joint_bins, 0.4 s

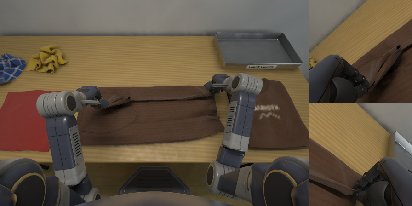R joints 9 12 6 100 8 -77 -15, 499 -273 853, 0 0 -100, 100 0 0, 0, tips 15 41 125, 22 52 126, 3 49 125, -13 47 122, -27 49 110. L joints 5 -2 5 126 6 -88 -8, 399 229 905, 0 0 -100, -100 1 0, 0, tips 15 -45 124, 23 -56 127, 5 -40 122, -12 -47 121, -28 -49 110. Torso joints 605. Base. Head 0 60. Camera 99 0 1449, 50 0 -87, 0 -100 0

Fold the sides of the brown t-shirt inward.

129 116 129 130 130 137 125 0 128 128 128 128 128 128 128 128 128 128 128 128 128 128 128 130 82 129 131 134 171 122 0 128 128 128 128 128 128 128 128 128 128 128 128 128 128 128 128 128 128 128 128 128
